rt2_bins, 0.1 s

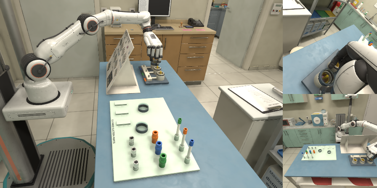R 742 257 75, 0 -1 -100, 34 -94 1, 38, tips 21 25 176, 22 108 178, 9 62 104, -14 57 88, -31 56 80. Base. Camera 440 -939 541, 15 84 -52, 99 -16 4

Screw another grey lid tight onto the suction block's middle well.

0 127 127 140 128 128 132 183 128 128 128 128 128 128 128 128 129 128 128 129 128 128 128 128 128 128
